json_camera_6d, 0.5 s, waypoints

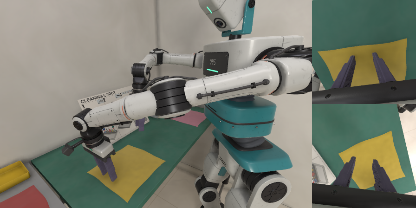R -78 105 713, -4 96 28, 37 28 -89, 46. L -188 280 598, 15 89 44, -81 -15 57, 47. Base. Camera 480, -5 -95 -32
{"right": {"position": [-0.078, 0.105, 0.713], "rotation": [0.928, -0.074, 0.365, 0.371, 0.277, -0.886], "gripper": 0.046}, "left": {"position": [-0.188, 0.280, 0.598], "rotation": [-0.572, 0.440, -0.692, -0.807, -0.150, 0.572], "gripper": 0.047}, "base": [0.000, 0.000, 0.000]}

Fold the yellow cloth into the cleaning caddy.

{"right": {"position": [-0.072, 0.228, 0.751], "rotation": [0.584, -0.113, 0.804, 0.810, 0.152, -0.567], "gripper": 0.046}, "left": {"position": [-0.187, 0.284, 0.598], "rotation": [-0.572, 0.440, -0.692, -0.807, -0.150, 0.571], "gripper": 0.046}, "base": [0.000, 0.000, 0.000]}
